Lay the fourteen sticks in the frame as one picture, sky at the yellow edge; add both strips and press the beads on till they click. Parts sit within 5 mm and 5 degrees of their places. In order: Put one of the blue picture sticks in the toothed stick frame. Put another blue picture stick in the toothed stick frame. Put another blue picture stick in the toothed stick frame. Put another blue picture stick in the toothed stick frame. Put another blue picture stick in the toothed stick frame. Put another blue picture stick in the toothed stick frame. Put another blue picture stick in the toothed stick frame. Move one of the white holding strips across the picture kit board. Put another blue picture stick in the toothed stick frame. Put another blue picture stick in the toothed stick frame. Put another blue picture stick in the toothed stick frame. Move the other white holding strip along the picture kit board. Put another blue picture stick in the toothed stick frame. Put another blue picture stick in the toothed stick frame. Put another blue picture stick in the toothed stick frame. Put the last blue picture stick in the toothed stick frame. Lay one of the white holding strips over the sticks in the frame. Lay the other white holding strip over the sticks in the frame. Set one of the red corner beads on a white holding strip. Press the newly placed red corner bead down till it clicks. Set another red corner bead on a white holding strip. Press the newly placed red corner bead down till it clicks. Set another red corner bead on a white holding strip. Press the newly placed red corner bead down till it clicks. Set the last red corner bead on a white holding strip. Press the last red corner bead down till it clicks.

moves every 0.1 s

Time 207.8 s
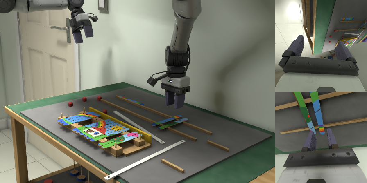C517 R534608557500600500434500575034e530497507 L437568674526592470558460429094e352520653

hold
R495506496500500500491
R490512491
R485518487
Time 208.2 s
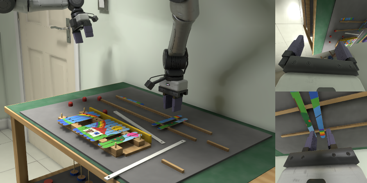C517 R531612554500600500434500575026e529499506 L437568674526592470558460429094e352520653

R485521487
R489519491
R495515496
R499510499
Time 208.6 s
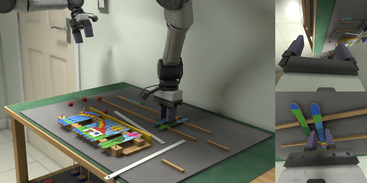C517 R527619551500600500434500575025e525504507 L437568674526592470558460429094e352520653

R500506500
hold
R500501500
R500501500500500500489
